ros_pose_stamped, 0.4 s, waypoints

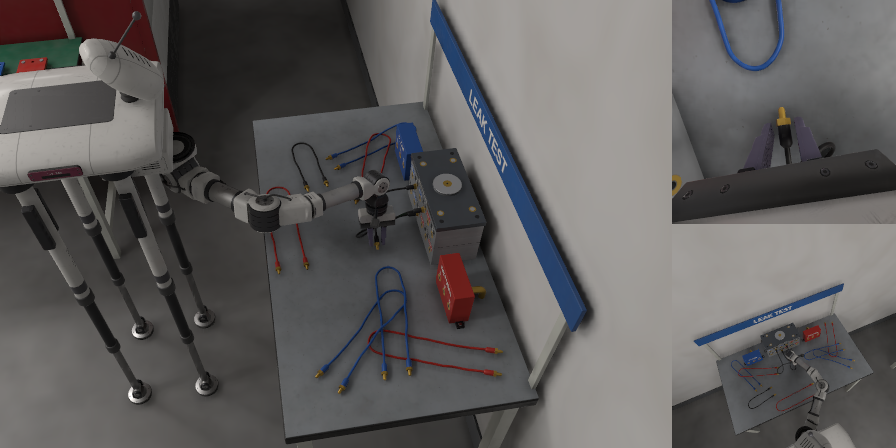R 829 -207 32, -1 -25 -97, -100 3 0, 29. Base. Camera 518 -1439 1621, 9 64 -76, 99 -16 -2
pose: {position: {x: 0.8285, y: -0.2070, z: 0.0321}, orientation: {x: 0.689, y: -0.714, z: 0.086, w: 0.089}}
gripper: {position: 0.0290}
base: {forward: 0.0000, left: 0.0000, turn_left: 0.000}

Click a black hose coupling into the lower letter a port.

pose: {position: {x: 0.8274, y: -0.2035, z: 0.0391}, orientation: {x: 0.655, y: -0.726, z: 0.141, w: 0.153}}
base: {forward: 0.0002, left: 0.0000, turn_left: 0.000}
